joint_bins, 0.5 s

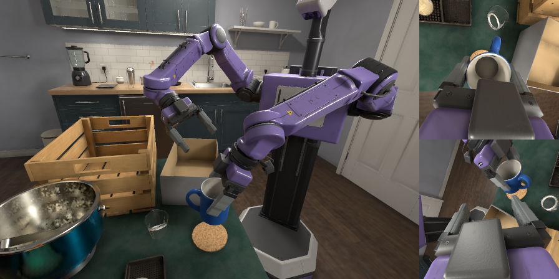R joints 144 21 1 86 59 -83 -67, 558 -203 1008, 3 78 -63, 91 -28 -31, 94. L joints 115 -13 32 50 8 -52 -14, 644 -104 903, 20 -45 -87, -80 -59 12, 81. Torso joints 671. Camera 986 85 1225, -79 -47 -39, -52 85 3

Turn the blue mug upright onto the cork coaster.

127 122 128 121 120 125 129 255 105 118 118 113 117 143 117 193 128
